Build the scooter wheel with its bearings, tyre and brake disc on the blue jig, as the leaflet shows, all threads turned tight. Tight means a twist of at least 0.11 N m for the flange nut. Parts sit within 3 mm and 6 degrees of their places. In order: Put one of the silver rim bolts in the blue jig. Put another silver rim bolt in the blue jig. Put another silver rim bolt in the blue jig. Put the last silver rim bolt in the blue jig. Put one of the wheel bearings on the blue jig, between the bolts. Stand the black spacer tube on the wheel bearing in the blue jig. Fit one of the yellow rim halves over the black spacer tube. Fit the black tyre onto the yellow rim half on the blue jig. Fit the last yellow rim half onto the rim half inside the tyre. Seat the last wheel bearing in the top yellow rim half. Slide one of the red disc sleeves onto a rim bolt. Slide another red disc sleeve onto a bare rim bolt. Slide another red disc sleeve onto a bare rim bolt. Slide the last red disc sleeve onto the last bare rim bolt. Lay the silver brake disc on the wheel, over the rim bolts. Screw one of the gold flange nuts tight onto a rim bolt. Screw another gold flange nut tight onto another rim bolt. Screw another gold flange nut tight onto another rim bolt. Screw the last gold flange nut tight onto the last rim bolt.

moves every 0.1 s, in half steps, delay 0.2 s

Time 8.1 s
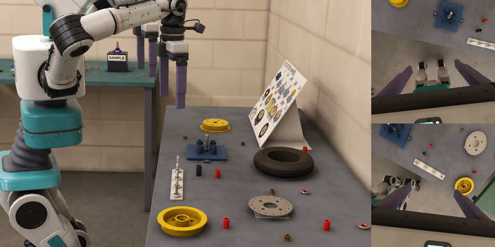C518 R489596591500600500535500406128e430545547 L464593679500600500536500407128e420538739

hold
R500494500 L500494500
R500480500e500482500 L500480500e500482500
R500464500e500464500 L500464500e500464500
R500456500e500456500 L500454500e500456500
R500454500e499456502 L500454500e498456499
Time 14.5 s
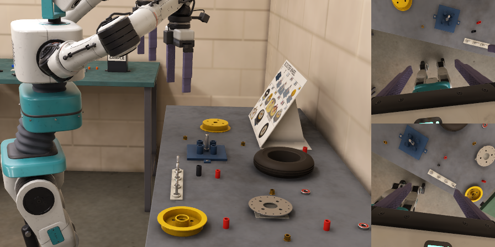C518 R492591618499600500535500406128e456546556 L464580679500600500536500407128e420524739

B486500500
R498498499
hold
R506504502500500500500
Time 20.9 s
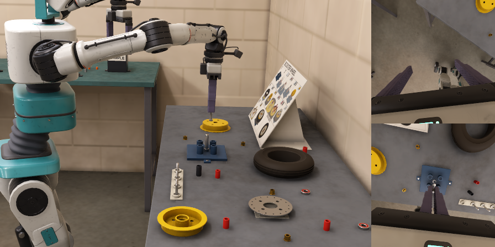C518 R523627673499600500500500400006e476556615 L428591771500600500564500423128e361549793

R503560499
R501536498
hold
hold
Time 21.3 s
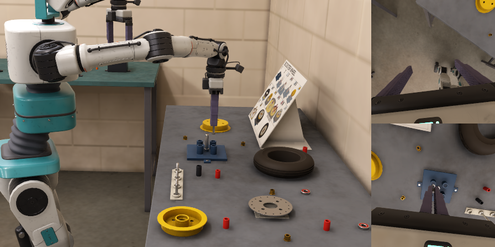C518 R524641674500600500500500400006e478562616 L428591771500600500564500423128e361549793

hold
R502510501
R502520501
R500524500
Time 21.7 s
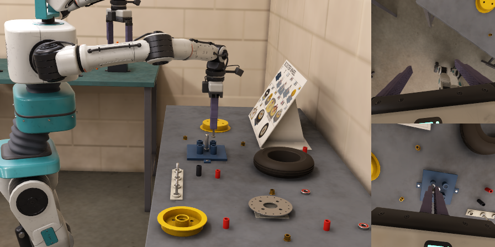C518 R524642674500600500500500400006e478563616 L428591771500600500564500423128e361549793

R500520500
R500510500e500496507
Re500494504
hold
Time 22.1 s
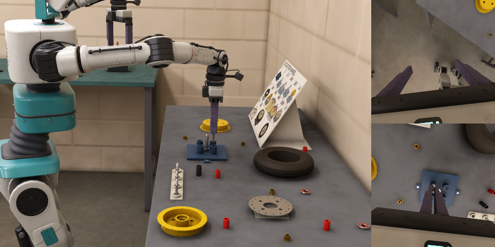C518 R524647674500600500500500400006e478564616 L428591771500600500564500423128e361549793

hold
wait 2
R500500500500500500518
hold
hold
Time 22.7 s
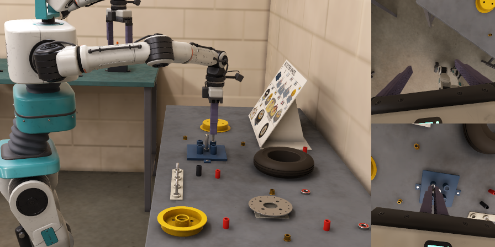C518 R524647674500600500500500400006e478564616 L428591771500600500564500423128e361549793

hold
hold
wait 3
R501466498
R497436493500500500510
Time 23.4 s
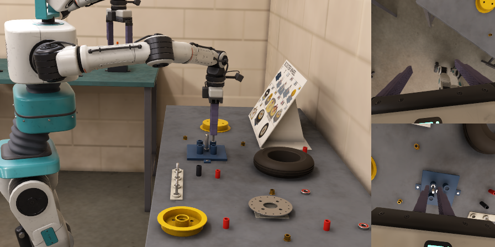C518 R524647674500600500500500400024e478564616 L428591771500600500564500423128e361549793

R482436465
R467454432
R458478410e489464394
R451496398499502502500
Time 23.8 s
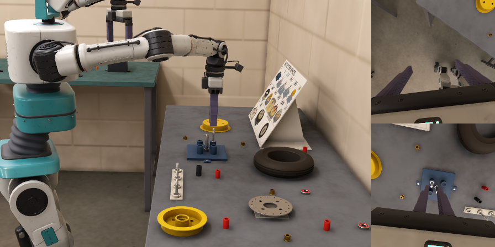C518 R522635668500600500500500400025e477556605 L428591771500600500564500423128e361549793

R448504394
R448506394
R449506393
R448506392e450510395
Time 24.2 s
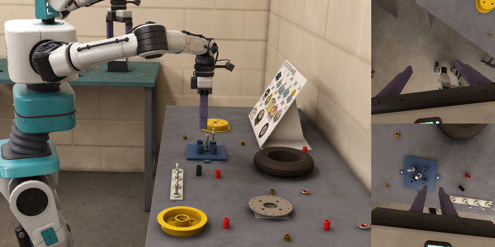C518 R511634646501600500500500400034e471553579 L428591771500600500564500423128e361549793

R447506393e442516400
R449508397e436524406
R454524405e436532417
R460542418e443538433
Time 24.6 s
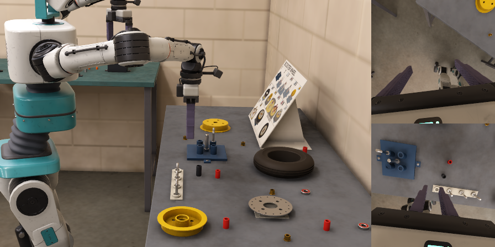C518 R500634623501600501499501400034e458557556 L428591771500600500564500423128e361549793

R475554449e467532463
R491554477e491528487
R497534493
hold
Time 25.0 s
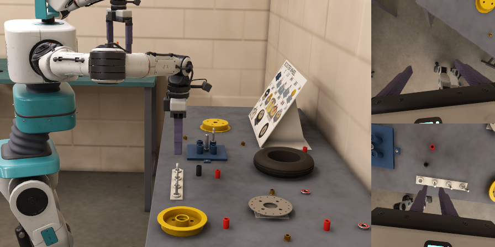C518 R493644608500600500499500400034e450564547 L428591771500600500564500423128e361549793

hold
hold
R502516501
R503534499
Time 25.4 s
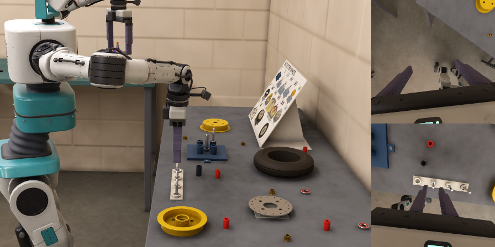C518 R493647608500600500499500400034e451565547 L428591771500600500564500423128e361549793

R501538498
R501534498
R501520498
hold
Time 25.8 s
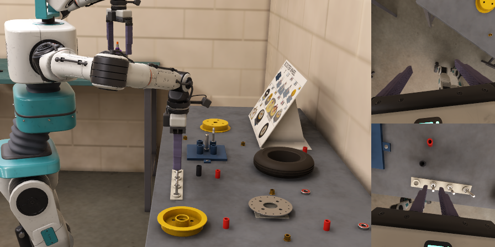C518 R493654608500600500499500400034e452567548 L428591771500600500564500423128e361549793

R500500500
R500500500500500500466
hold
hold
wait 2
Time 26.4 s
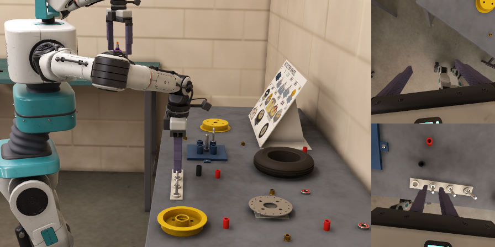C518 R493655607500600500499500400024e452567548 L428591771500600500564500423128e361549793

hold
hold
hold
R500464500
R500428500
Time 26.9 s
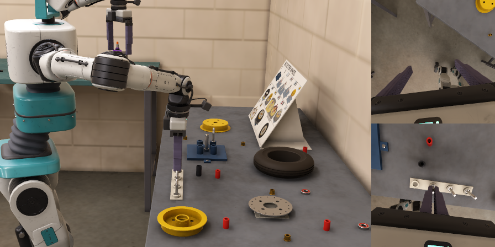C518 R493655607500600500499500400006e452567548 L428591771500600500564500423128e361549793

R499406502
R501400506500500500500e494474498
R509406527
R516420553
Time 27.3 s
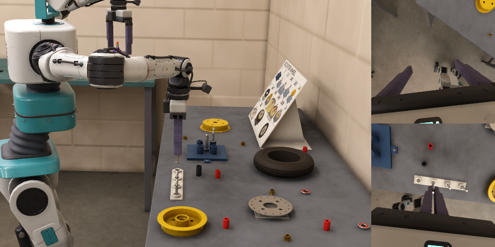C518 R493636608501600500499500400006e450563547 L428591771500600500564500423128e361549793

R523450583
R532478607
R535494617e563462599
R534498618
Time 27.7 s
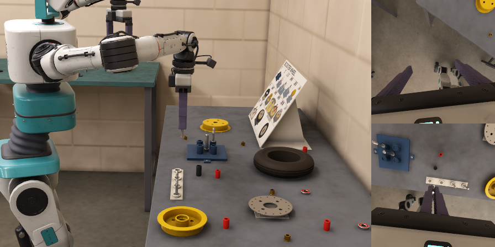C518 R498624625500600499499499400006e461554561 L428591771500600500564500423128e361549793

R534500618
R535502617
R537500618
R535504614e523500614
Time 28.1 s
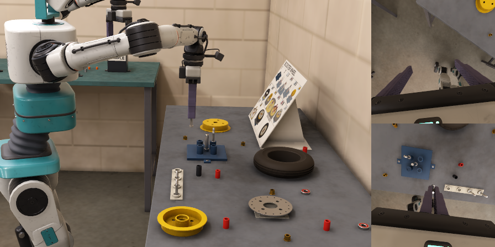C518 R506624652499600499499499400006e472550585 L428591771500600500564500423128e361549793

R528522591501498498500
R521540565
R514558535
R506570509
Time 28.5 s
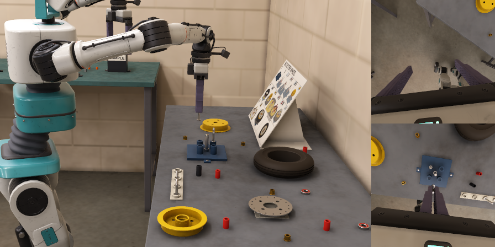C518 R511628672499600499500499400006e476553607 L428591771500600500564500423128e361549793

R504570498
R502558497e504524498
R501534498e502510501
hold
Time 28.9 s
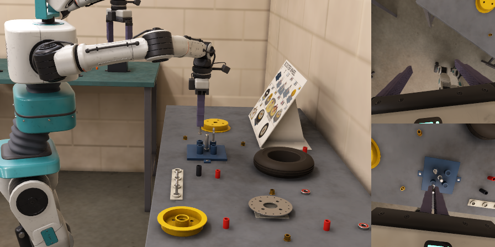C518 R512642673500600500500500400006e478560609 L428591771500600500564500423128e361549793

hold
hold
R500506500
R500512500
R502514501
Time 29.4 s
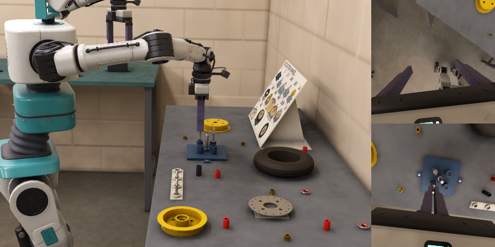C518 R512644673500600500500500400006e478560609 L428591771500600500564500423128e361549793

R502512501
R500508500
hold
hold
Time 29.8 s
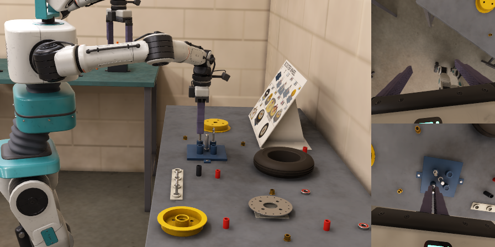C518 R512647674500600500500500400006e478562609 L428591771500600500564500423128e361549793

R500500500500502500518
hold
hold
hold
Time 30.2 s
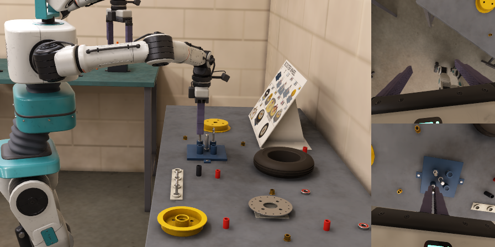C518 R512647674500600500499500400006e478562609 L428591771500600500564500423128e361549793

hold
hold
R500468500
R499438494500500500510
R491434466
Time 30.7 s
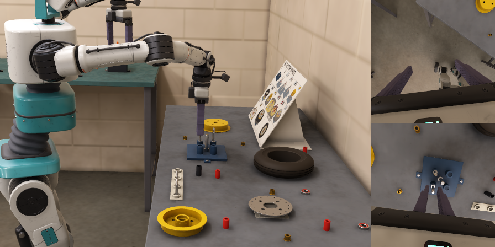C518 R512646673500600500499500400024e478561609 L428591771500600500564500423128e361549793

R483450433e488462429
R478474408
R474494394
R473504389
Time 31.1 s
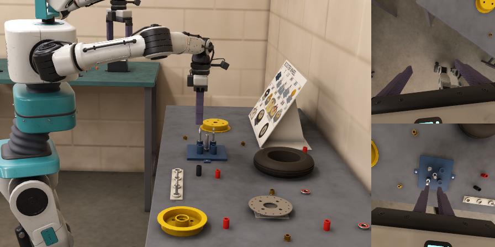C518 R510633663501600500499500400034e475554594 L428591771500600500564500423128e361549793

R473504389
R473504389e455506399
R473504389e449510404
R470504389e443520407
